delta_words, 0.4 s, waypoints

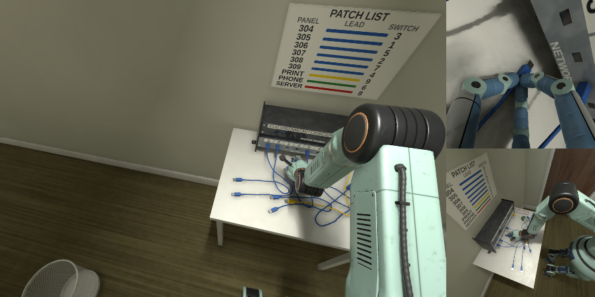R 325 739 489, 16 65 74, 91 -38 14, 3, tips 0 -11 145, 7 4 144, -7 5 145. Base. Camera 758, 0 79 62, 100 0 0

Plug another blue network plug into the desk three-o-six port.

R left 4 near 20 open 2t500499502i504502502m496501502 B500500500
